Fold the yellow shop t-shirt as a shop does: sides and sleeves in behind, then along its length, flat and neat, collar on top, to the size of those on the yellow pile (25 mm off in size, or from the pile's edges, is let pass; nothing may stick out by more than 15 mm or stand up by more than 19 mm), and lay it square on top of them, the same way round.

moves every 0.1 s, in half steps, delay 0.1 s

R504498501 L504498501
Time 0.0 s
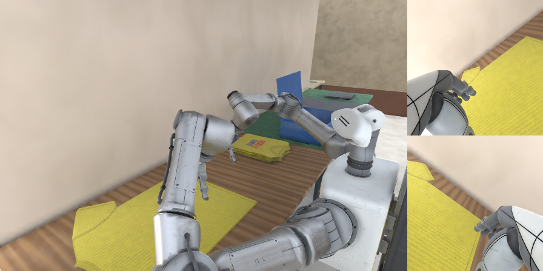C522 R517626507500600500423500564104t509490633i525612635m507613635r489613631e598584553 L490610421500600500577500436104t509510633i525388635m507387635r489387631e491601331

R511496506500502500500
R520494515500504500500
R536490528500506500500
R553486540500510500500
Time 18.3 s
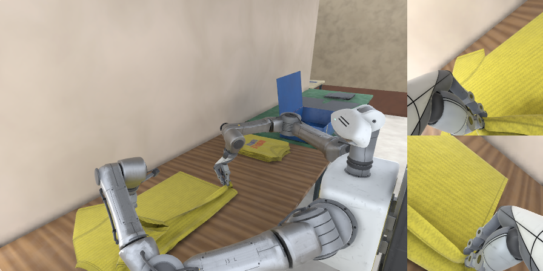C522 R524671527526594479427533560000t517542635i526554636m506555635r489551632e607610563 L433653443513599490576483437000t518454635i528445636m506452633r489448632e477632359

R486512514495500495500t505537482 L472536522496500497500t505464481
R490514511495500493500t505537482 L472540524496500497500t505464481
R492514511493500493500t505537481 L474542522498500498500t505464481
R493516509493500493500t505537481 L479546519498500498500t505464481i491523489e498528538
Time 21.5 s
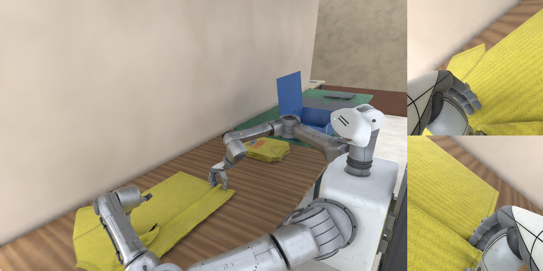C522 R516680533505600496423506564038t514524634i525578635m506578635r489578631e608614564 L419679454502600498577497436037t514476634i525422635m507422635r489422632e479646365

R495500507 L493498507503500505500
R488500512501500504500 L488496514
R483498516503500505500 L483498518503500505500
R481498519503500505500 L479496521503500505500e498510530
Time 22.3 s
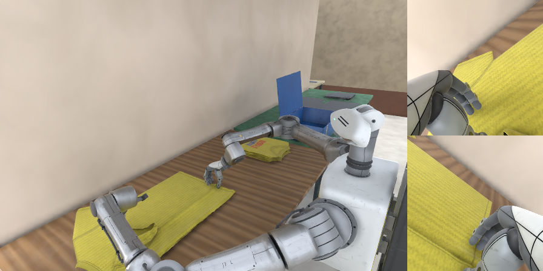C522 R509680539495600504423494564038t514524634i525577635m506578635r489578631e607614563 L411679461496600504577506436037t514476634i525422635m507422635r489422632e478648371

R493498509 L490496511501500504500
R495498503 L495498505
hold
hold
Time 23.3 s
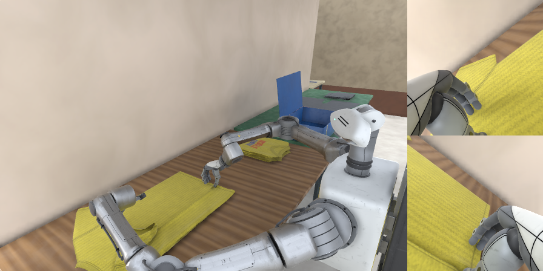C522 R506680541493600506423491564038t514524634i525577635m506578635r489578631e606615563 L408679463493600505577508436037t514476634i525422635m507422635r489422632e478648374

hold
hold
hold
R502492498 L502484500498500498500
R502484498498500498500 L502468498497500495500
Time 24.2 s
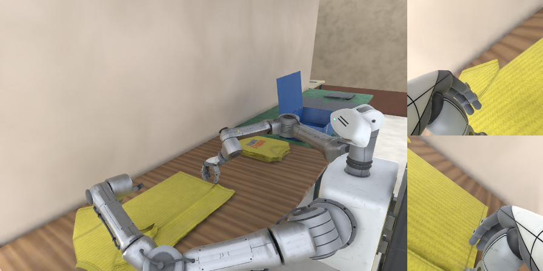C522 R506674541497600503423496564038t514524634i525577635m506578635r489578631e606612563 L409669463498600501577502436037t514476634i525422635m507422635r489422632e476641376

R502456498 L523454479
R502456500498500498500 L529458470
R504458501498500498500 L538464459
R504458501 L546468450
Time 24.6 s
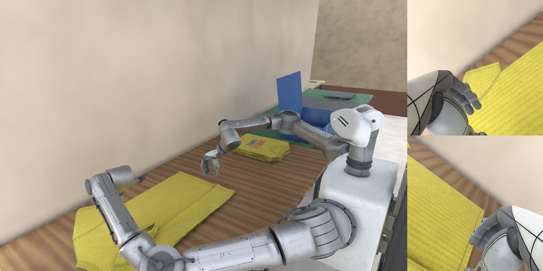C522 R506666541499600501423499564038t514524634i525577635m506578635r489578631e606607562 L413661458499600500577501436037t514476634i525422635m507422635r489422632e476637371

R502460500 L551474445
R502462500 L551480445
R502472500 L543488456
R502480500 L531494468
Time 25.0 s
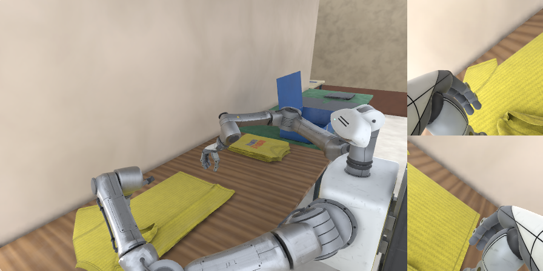C522 R506657541500600500423500564038t514524634i525577635m506578635r489578631e606603562 L424655446499600500577501436037t514476634i525422635m507422635r489422632e478634357

R502490500 L517498482
hold
hold
L504498501
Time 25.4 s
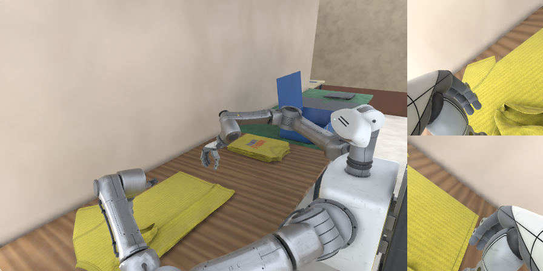C522 R506655541500600500423500564038t514524634i525577635m506578635r489578631e606602562 L426655443499600500577501436037t514476634i525422635m507422635r489422632e480633352

hold
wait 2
L502498498
hold
hold
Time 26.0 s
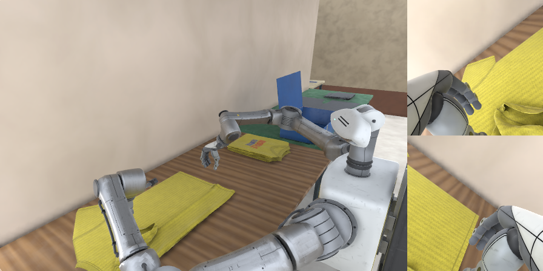C522 R506655541500600500423500564038t514524634i525577635m506578635r489578631e606602562 L427655443500600500577500436037t514476634i525422635m507422635r489422632e480633352

hold
R504498501
R506498501 L506498501 B501501500
R508498501 L508496501 B501502500
R508498501 L508498501 B502503500
R510498503 L512498504 B502503500
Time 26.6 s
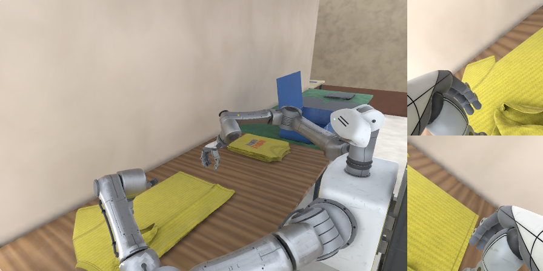C522 R507655541500600500423500564038t514524634i525577635m506578635r489578631e606602562 L427655443500600500577500436037t514476634i525422635m507422635r489422632e479633351

R514498504 L514498504 B503504500
R518498505 L516496504 B503506500
R518498505 L518496505 B504507500
R518498505 L518498505 B505507500
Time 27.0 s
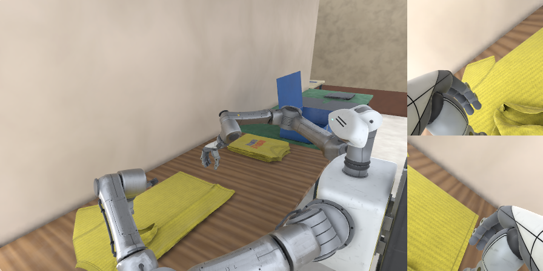C522 R507655542500600500423500564038t514524634i525577635m506578635r489578631e606602562 L427655443500600500577500436037t514476634i525422635m507422635r489422632e477633350

R519498507 L519498507 B505508500
R523498509 L523498508 B505509500
R525498506 L525498508 B506509500
R525498506 L525498506 B507510500
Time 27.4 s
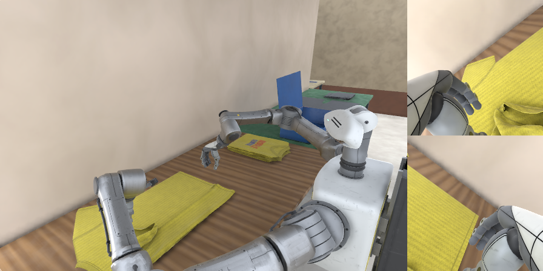C522 R507655542500600500423500564038t514524634i525577635m506578635r489578631e606602562 L427655443500600500577500436037t514476634i525422635m507422635r489422632e474633349

R527500510 L527498510 B507511500
R529500508 L527498508 B507511500
R529498508 L531496509 B508512500
R531498509 L533496509 B508512500
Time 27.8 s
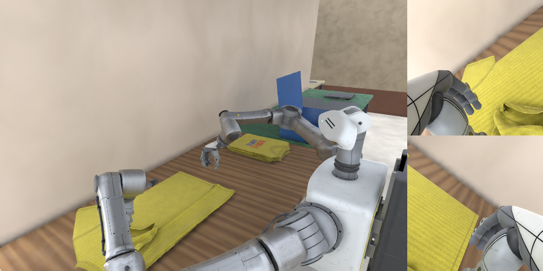C522 R507655542500600500423500564038t514524634i525577635m506578635r489578631e606601562 L427655443500600500577500436037t514476634i525422635m507422635r489422632e469633347

R531498511 L531498511 B508513500
R533498511 L533498511 B508513500
R535498511 L533496509 B509514500
R535498509 L535498509 B509514500
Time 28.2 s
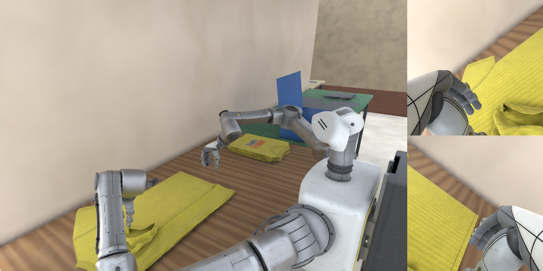C522 R507655542500600500423500564038t514524634i525577635m506578635r489578631e607601562 L427655443499600500577501436037t514476634i525422635m507422635r489422632e462633346

R533498511 L535498511e496508512 B509514500
R535498509 L535498511e496508514 B509514500
R535498509 L535498511e496506514 B509515500
R535498511 L535498509e497506518 B509515500
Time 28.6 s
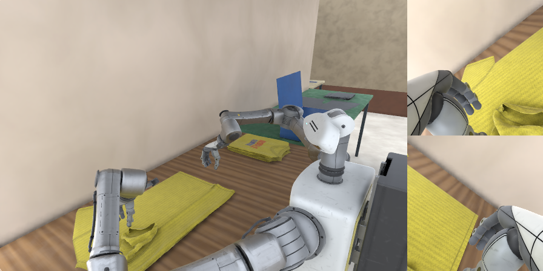C522 R507655542500600500423500564038t514524634i525577635m506578635r489578631e607601561 L427655443500600500577501436037t514476634i525422635m507422635r489422632e455634345

R535500511 L535498509 B509515500
R535500509 L535498511 B510514500
R535500511 L535498511 B510514500
R533498511 L533498511 B509514500
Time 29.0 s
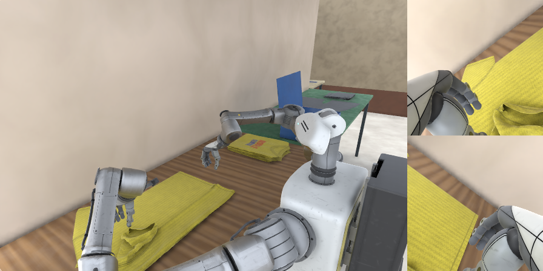C522 R507655542500600500423500564038t514524634i525577635m506578635r489578631e608600559 L427655443500600500577501436037t514476634i525422635m507422635r489422632e447634345

R535498511 L533498509 B508514500
R535496507 L533498507 B508514500
R533498507 L533498509 B509514500
R529500510 L531498511 B509513500
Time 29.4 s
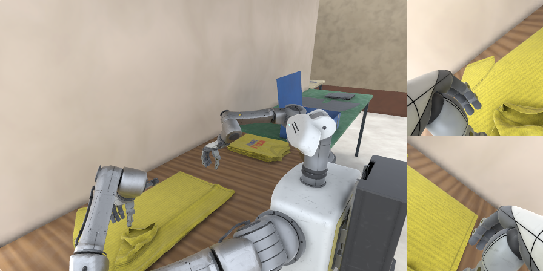C522 R507655542500600500423500564038t514524634i525577635m506578635r489578631e609599556 L427655443499600500577501436037t514476634i525422635m507422635r489422632e440634345

R529500510 L529498510 B508512500
R529498508 L529498508 B507512500
R529496506 L529498506 B507511500
R525498506 L527498506 B507511500
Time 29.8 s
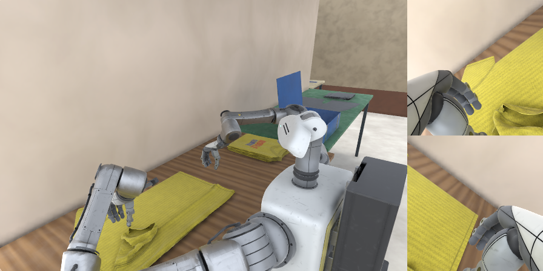C522 R507655542500600500423500564038t514524634i525577635m506578635r489578631e610598554 L427655443500600500577500436037t514476634i525422635m507422635r489422632e433635346

R523500508 L523498508 B507510500
R521500507 L521498505 B506510500
R521496505 L521498505 B505509500
R520496503 L519498505 B505508500
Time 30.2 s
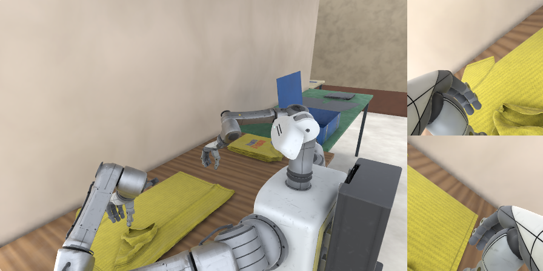C522 R507656542500600500423500564038t514524634i525577635m506578635r489578631e610598551 L427655443500600500577500436037t514476634i525422635m507422635r489422632e427635347

R518498503 L518498503 B505507500
R516500504 L516498504 B504506500
R514500504 L514498504 B503505500
R512498502 L512498502 B503504500
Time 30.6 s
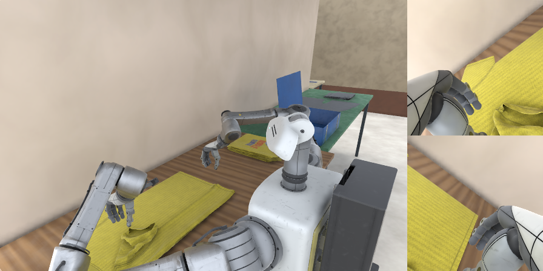C522 R507655542500600500423500564038t514524634i525577635m506578635r489578631e611597549 L427655443500600500577500436037t514476634i525422635m507422635r489422632e423635349

R510498501 L510498501 B503504500
R508498501 L506498501
L504500499 B501502500
R504498499 L506498499
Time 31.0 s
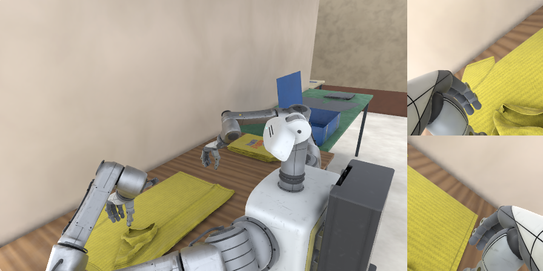C522 R507655542500600500423500564038t514524634i525577635m506578635r489578631e611597548 L427655444500600500577500436037t514476634i525422635m507422635r489422632e421635350

hold
hold
L508498499498506500500
L514500500498512498500
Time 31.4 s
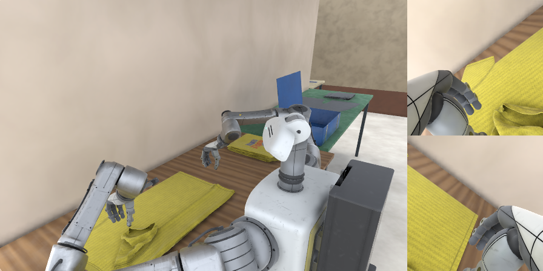C522 R507655542500600500423500564038t514524634i525577635m506578635r489578631e611597548 L427655443500600500577500436037t514476634i525422635m507422635r489422632e420635350

L522504501496520497500
L526508502495526495500
L526512504493530495500
L523518506493532495500
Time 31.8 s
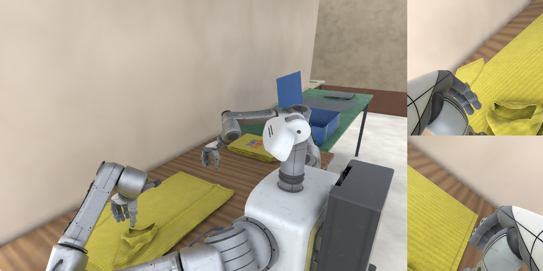C522 R507655542500600500423500564038t514524634i525577635m506578635r489578631e611597548 L431656444501600498569498428037t514476634i525422635m507422635r489422632e420635350

L521524507493534495500
L517530507493532495500
L513534506493532495500
L511538508493530493500
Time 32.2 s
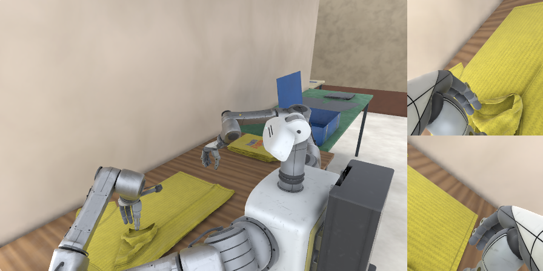C522 R507655542500600500423500564038t514524634i525577635m506578635r489578631e611597548 L436661445503599490547490412037t514476634i525422635m507422635r489422632e421638351

L507548507495524495500e507536505
L503556507496516497500e510540503
L501554504
L499544504
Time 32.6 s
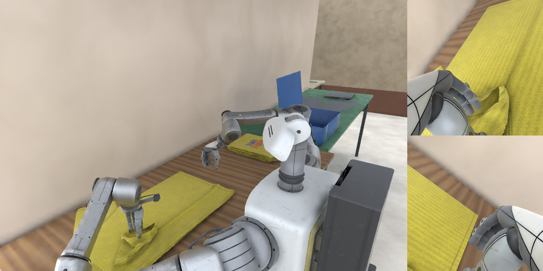C522 R507655542500600500423500564038t514524634i525577635m506578635r489578631e611597548 L437672447504599485530484406037t514476634i525422635m507422635r489422632e422645351

L500532502
L500520500
L502512498
L502506498
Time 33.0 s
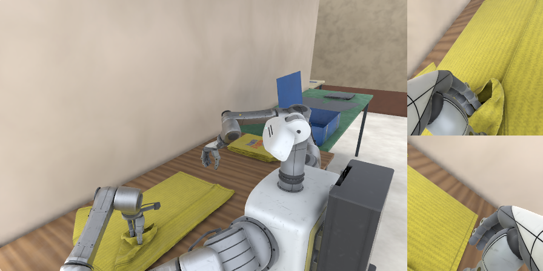C522 R507655542500600500423500564038t514524634i525577635m506578635r489578631e611597548 L437680448505599485529484406037t514476634i525422635m507422635r489422632e424649351

L500502498
hold
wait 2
L500502498
L500502502
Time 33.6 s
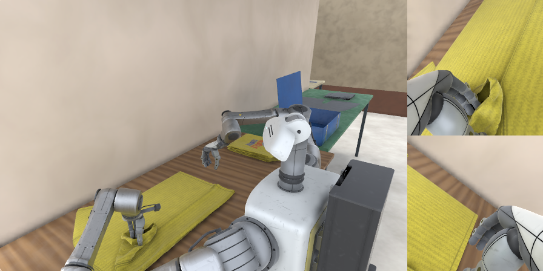C522 R507655542500600500423500564038t514524634i525577635m506578635r489578631e611597548 L437681448504599485530484406037t514476634i525423635m507423635r489422632e424649350

L499502508
L496502512
L496502514i500497501m500498501
L496500516
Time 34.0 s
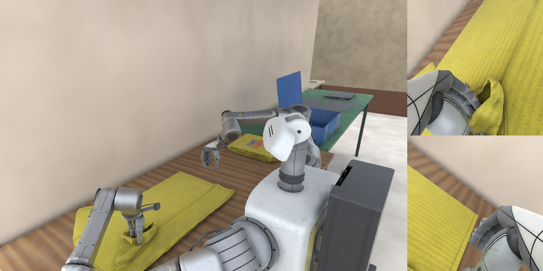C522 R507655542500600500423500564038t514524634i525577635m506578635r489578631e611597548 L436681450504599485530484406035t514476634i525425635m507424635r489422632e424649352

L495500518m500497501
L495502518i501496501
L496502516i501495501m500497501
L496502516m500497501
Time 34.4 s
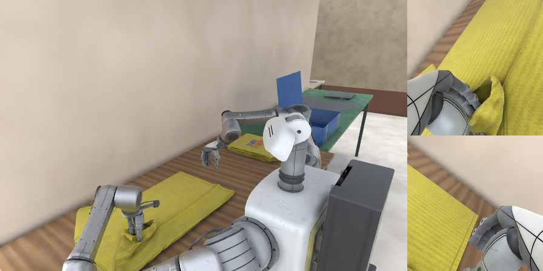C522 R507655542500600500423500564038t514524634i525577635m506578635r489578631e611597548 L435681454505599485530484406036t514476634i525424635m507424635r489422632e423650355

L496502514
L497502508i500495500m500496501
Li500494500
L500502500
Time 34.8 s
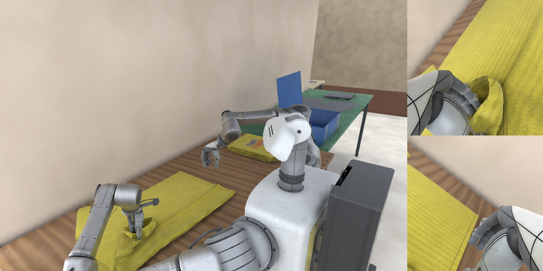C522 R507655542500600500423500564038t514524634i525577635m506578635r489578631e611597548 L435681456505599485530484406037t514476634i525423635m506423635r489422632e423650358

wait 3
Li500496501
hold
hold
L501502496
L503502492
L504502484i501497501
L505502479
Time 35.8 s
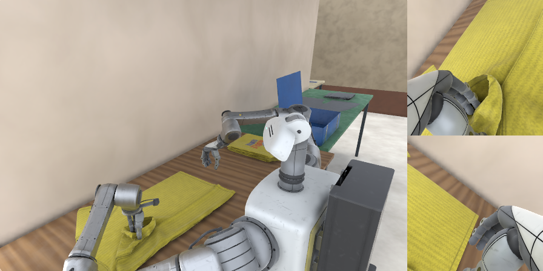C522 R507655542500600500423500564038t514524634i525577635m506578635r489578631e611597548 L435681456504599485530485406039t514476634i525421636m506421636r489422632e423649358

L508504477i501500500
L508504477i500501500m500501500
L508504477i500502500m500502500e504508484
L507504479t500498500i500502500r500501500
